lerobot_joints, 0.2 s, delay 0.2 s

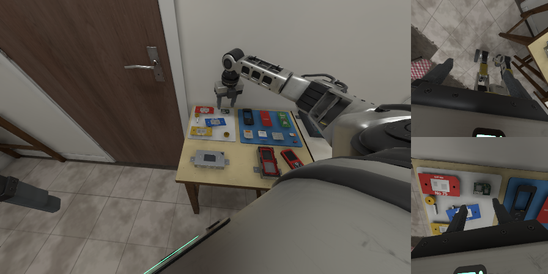R joints 55 52 -52 77 64 -91 34, 514 -384 73, 8 -4 -100, -29 -96 1, 56. L joints -23 129 40 139 -58 71 -115, 273 205 252, 0 0 -100, 0 -100 0, 110. Torso joints 417. Base. Head -30 51. Camera 106 -38 484, 55 -31 -78, -50 -87 0
{"right_j1.pos": 55.2, "right_j2.pos": 51.8, "right_j3.pos": -52.0, "right_j4.pos": 77.3, "right_j5.pos": 64.5, "right_j6.pos": -90.6, "right_j7.pos": 34.4, "right_grip.pos": 51, "left_j1.pos": -22.7, "left_j2.pos": 128.5, "left_j3.pos": 40.1, "left_j4.pos": 139.4, "left_j5.pos": -57.9, "left_j6.pos": 70.9, "left_j7.pos": -115.2, "left_grip.pos": 100, "t1.pos": 416.5, "forward.pos": 0.0, "left.pos": 0.0, "turn_left.pos": 0.0, "pan.pos": -30.0, "tilt.pos": 51.0}

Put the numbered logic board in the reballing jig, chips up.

{"right_j1.pos": 55.8, "right_j2.pos": 46.6, "right_j3.pos": -51.1, "right_j4.pos": 65.1, "right_j5.pos": 63.9, "right_j6.pos": -91.0, "right_j7.pos": 45.7, "right_grip.pos": 51, "left_j1.pos": -22.7, "left_j2.pos": 128.5, "left_j3.pos": 40.1, "left_j4.pos": 139.3, "left_j5.pos": -57.8, "left_j6.pos": 71.0, "left_j7.pos": -115.3, "left_grip.pos": 100, "t1.pos": 416.3, "forward.pos": -0.1, "left.pos": 0.0, "turn_left.pos": 0.0, "pan.pos": -29.9, "tilt.pos": 51.0}
